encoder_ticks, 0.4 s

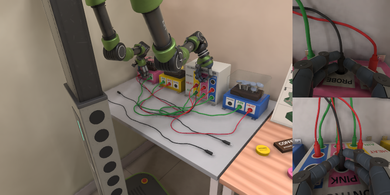R joints -29 21 73 -34 -97 -81, 552 -9 156, 2 11 -99, -31 94 10, 5, tips 0 -11 144, 12 11 146, -12 12 146. L joints 33 7 76 -32 -68 -104, 429 495 51, 7 -9 -99, -16 98 -10, 5, tips 0 12 143, 12 -10 145, -12 -11 146. Torso joints 829. Base. Camera -267 -834 701, 41 77 -49, 85 -51 -10
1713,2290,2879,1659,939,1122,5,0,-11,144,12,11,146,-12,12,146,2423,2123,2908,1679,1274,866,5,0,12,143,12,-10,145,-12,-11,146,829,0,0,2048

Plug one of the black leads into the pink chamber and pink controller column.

1713,2282,2892,1660,942,1123,0,0,7,135,12,-5,139,-12,-4,139,2424,2120,2915,1682,1274,857,0,0,-6,135,12,6,139,-12,3,139,829,0,0,2048
